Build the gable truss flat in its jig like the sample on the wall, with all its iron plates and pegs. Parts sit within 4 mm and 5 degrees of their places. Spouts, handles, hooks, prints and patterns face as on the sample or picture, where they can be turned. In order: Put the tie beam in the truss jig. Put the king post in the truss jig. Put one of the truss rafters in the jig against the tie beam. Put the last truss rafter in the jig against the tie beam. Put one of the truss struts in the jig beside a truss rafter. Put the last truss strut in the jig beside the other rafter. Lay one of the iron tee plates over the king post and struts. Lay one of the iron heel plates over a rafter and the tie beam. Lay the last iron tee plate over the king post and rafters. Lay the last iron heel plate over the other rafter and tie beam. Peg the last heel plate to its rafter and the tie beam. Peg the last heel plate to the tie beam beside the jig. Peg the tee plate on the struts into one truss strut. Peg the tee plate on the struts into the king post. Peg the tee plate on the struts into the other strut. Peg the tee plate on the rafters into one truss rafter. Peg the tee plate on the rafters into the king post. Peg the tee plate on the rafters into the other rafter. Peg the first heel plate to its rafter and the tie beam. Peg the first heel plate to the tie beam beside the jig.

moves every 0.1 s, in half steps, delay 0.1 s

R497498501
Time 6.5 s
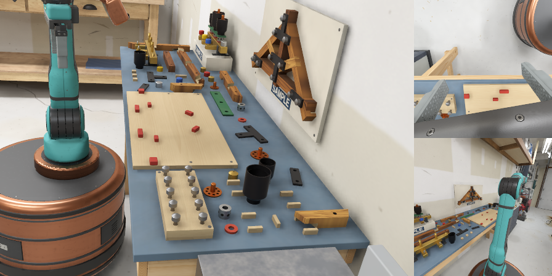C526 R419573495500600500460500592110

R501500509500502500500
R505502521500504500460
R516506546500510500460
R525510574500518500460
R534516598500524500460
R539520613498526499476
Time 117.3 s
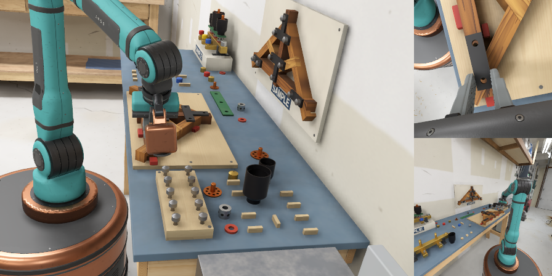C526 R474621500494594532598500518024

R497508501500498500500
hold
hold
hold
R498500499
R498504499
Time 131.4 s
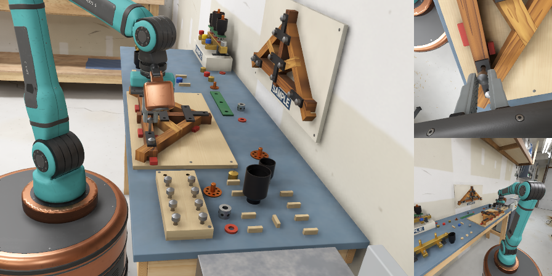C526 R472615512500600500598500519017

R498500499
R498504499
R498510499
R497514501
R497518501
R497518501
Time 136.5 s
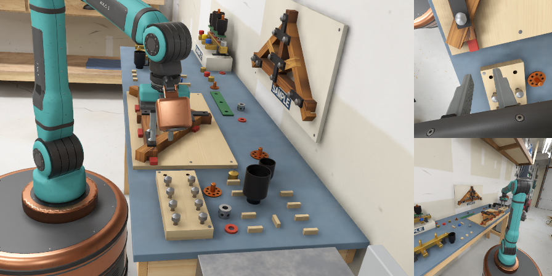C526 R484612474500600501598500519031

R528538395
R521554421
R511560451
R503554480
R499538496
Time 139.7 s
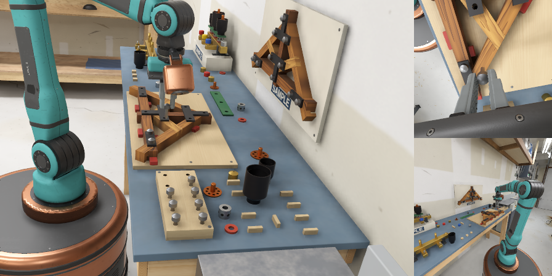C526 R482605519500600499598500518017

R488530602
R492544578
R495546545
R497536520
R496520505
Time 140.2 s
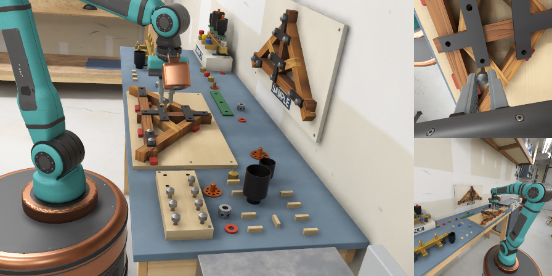C526 R480613540500600500598500519017

R498508499
hold
hold
hold
R498500499
R499504502
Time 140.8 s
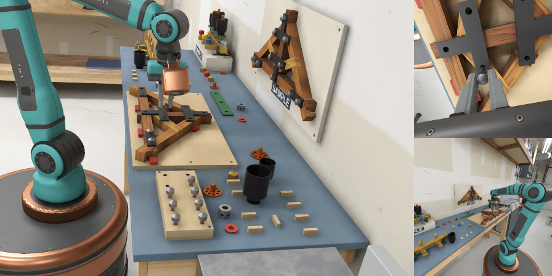C526 R480615540500600500598500519017

R499510502
R498514499
R498518499
R498518499
R498516499
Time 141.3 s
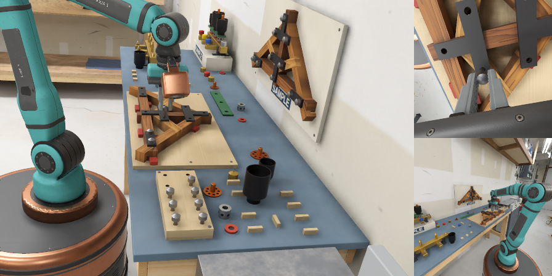C526 R480618541500600500598500518017

R498514499
R498514499
hold
hold
hold
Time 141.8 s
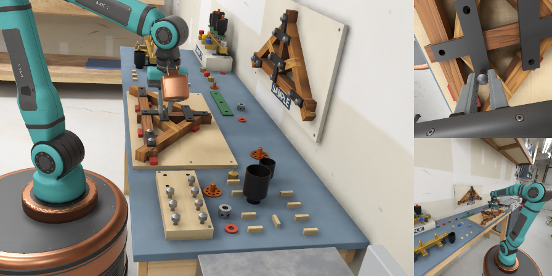C526 R480620541500600500598500519017

R498504499500500500510
R498500499500500500506
R498492499
R497482501
R497476501
R498478499
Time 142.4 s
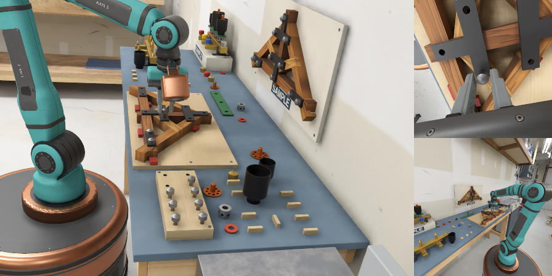C526 R480618541500600500598500519023

R498484499
hold
hold
R498498499500500500488
hold
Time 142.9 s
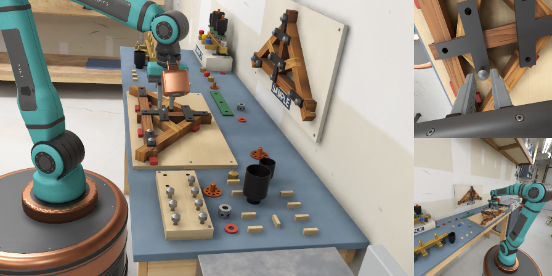C526 R480616541500600500598500519023

hold
hold
hold
R498506499
R498516499
R498528499
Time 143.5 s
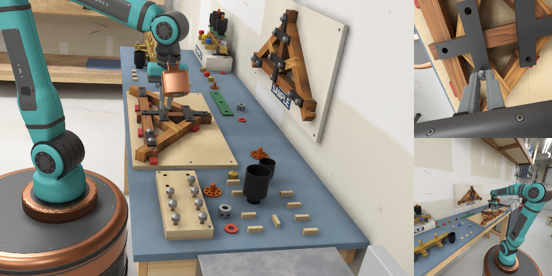C526 R480617541500600500598500518011

R498536499
R498544499
R498544499
R498538499
R498530499
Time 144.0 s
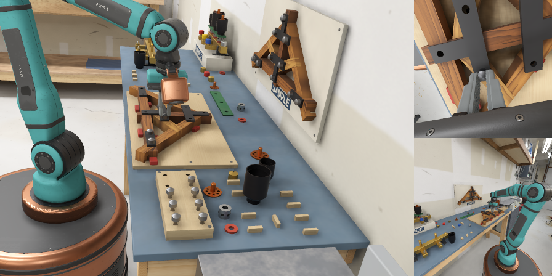C526 R480621541500600500598500518012

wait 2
R498518499
R498504499
R500478494
R504450482
R510436453
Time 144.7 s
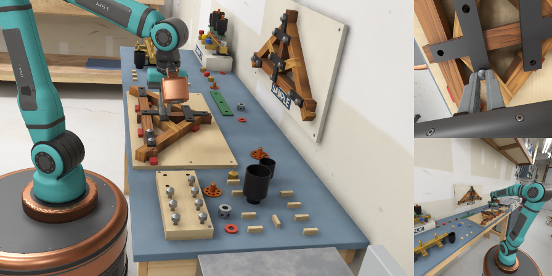C526 R480618539500600500598500518011

R518442424501500498520
R525462397
R531480381500500500500
R531492373
R532498371
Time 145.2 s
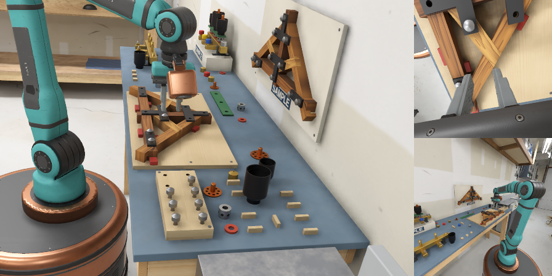C526 R486610518500600501598500519031

R532500371
R531502373
R531504373
R531504373
R531506373
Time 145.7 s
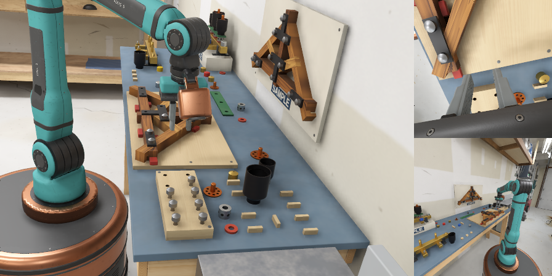C526 R494611489500600501598500519031

R531510375
R529522379
R528536389
R521550416
R514560448
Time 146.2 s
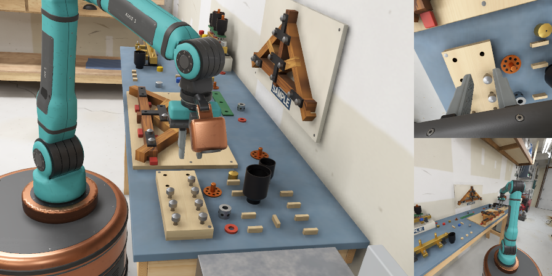C526 R500616464500600501598500519031

R504554476
R501542492
R498522499
hold
hold
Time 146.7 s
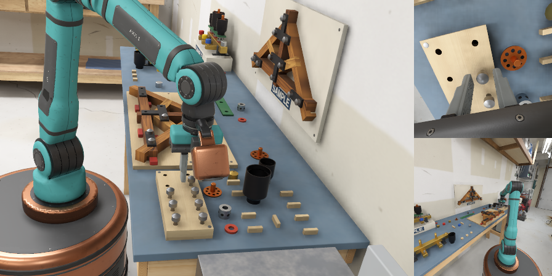C526 R502626460500600500598500519031

hold
hold
hold
R497498501500500500470
hold
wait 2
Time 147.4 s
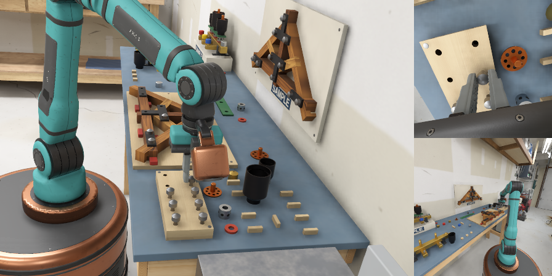C526 R502626460500600500598500519017

R497490501
R497478501
R497460503
R495440509
R488428530
R476428557
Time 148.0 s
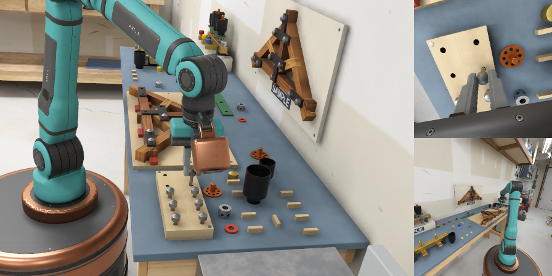C526 R502621460500600500598500519017

R463442587
R454458603
R451472612
R451482616
R450486618
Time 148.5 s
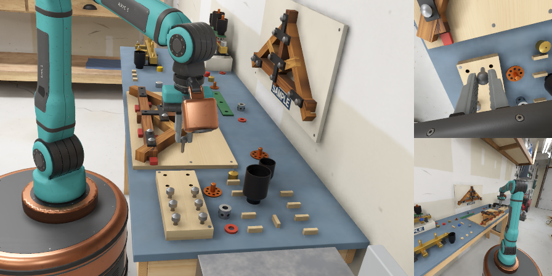C526 R494609478500600500598500519017

R450488618
R450488618
R450490618
R450490618
R449490618
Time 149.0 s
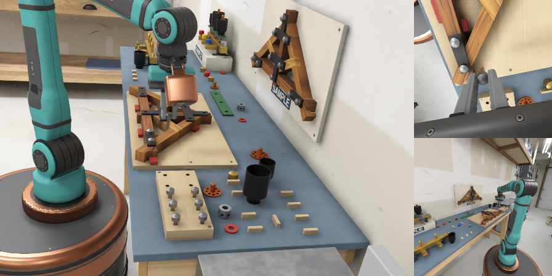C526 R483607505500600500598500518017

R449488618
R450490618
R450496618
R451506616
R455520605
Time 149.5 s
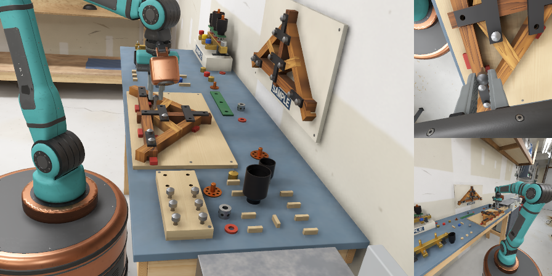C526 R472605531500600500598500518017

R464538585
R476546557
R488544530
R496530511
hold
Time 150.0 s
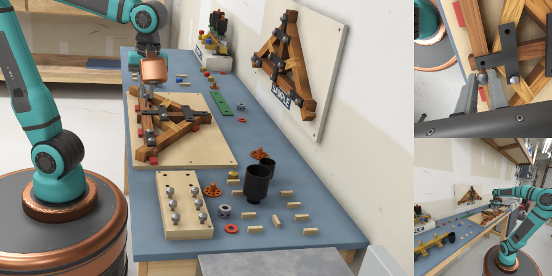C526 R465613549500600500598500519017

R501504498
hold
hold
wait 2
R498500499501500498500
R498504499503500499500
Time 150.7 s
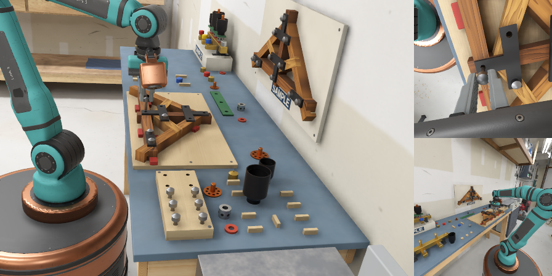C526 R465615549500600500598500519017

R498510499
R500514500
R500518500
R498520499
R498518499
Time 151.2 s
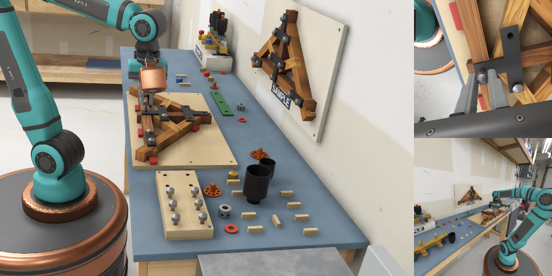C526 R465619549500600501598499519017

R498514499
hold
hold
hold
R498506499500500500510
R498500499500500500506
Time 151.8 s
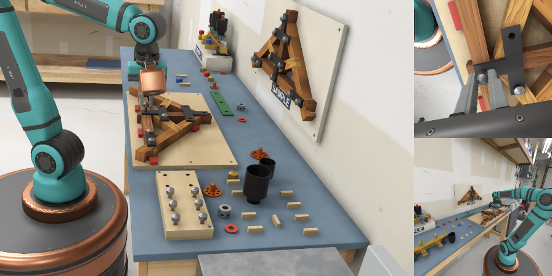C526 R465619549501600501598499519019

R500490500
R500480500
R500476500
R498476499497500501500
R498484499
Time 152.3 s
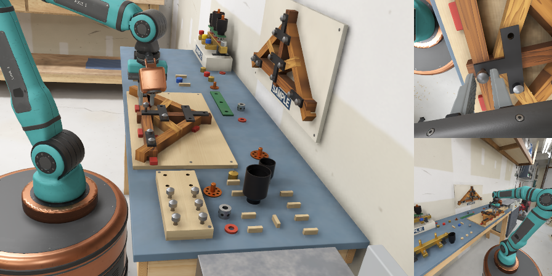C526 R465617549501600501598499519023

hold
hold
R498498499500500500488
hold
hold
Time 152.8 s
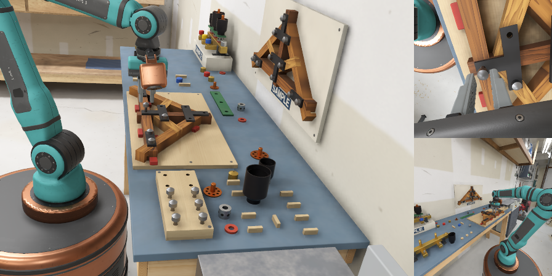C526 R465616549500600500598500519011

hold
R501500498
R501508498
R500516500
R498528499
R498536499
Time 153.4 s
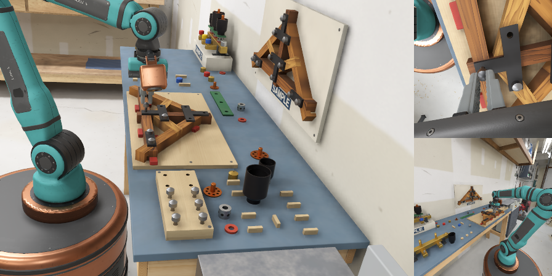C526 R465617549500600500598500519011

R498546499
R500546500
R500538500
R498530499
R498530499502500501500
hold
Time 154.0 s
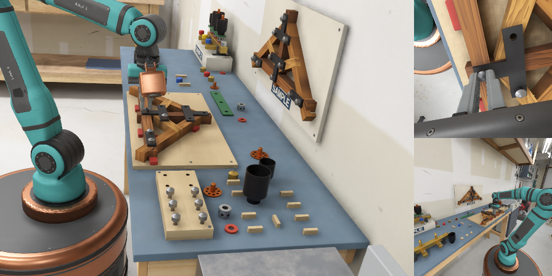C526 R465621549501600500598500519012

hold
R498518499
R498502499
R500478494
R502450482
R510436453
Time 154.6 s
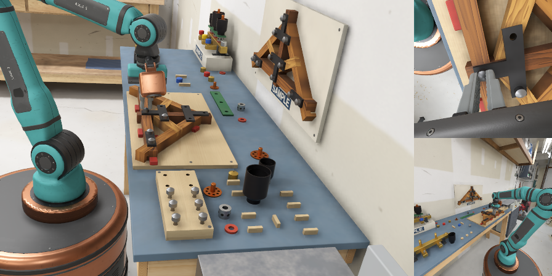C526 R465621549500600500598500519011

R518442424500500500520
R525462397
R529478381
R529490373
R528498370
